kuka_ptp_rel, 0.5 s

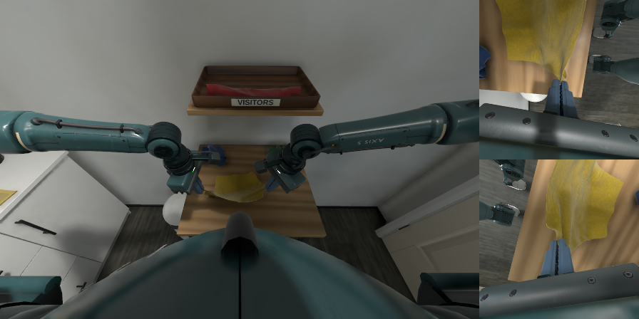R joints 98 40 -116 119 -96 56 -43, 383 -97 159, 5 22 -97, 84 52 16, 2. L joints 94 45 -109 123 83 -66 -21, 370 125 169, 5 -15 -99, -98 16 -7, 2. Torso joints 430. Base. Head 0 48. Camera 108 0 596, 67 0 -74, 0 -100 0

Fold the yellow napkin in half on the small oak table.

R: PTP_REL {A1 7.39, A2 7.19, A3 4.67, A4 5.55, A5 11.74, A6 4.43, A7 10.80}
R: GRIP(2.9)
L: PTP_REL {A1 6.30, A2 0.04, A3 5.97, A4 2.42, A5 10.18, A6 -6.69, A7 5.73}
L: GRIP(2.9)
SET_torso({t1 0.9})
